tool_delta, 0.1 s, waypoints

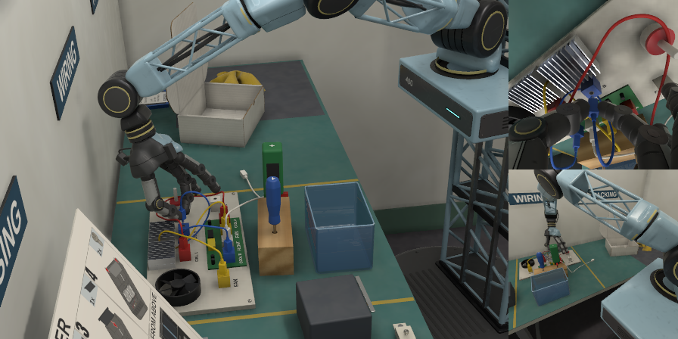R -202 810 1284, 34 93 -12, 52 -8 85, 6, tips 0 -16 175, 30 94 177, 0 14 178, -30 94 177. Base. Camera 893, -2 49 87, 100 5 0

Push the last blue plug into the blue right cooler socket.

R502498502500500501494t500518492i500500500m500471486r500500500 B501500500
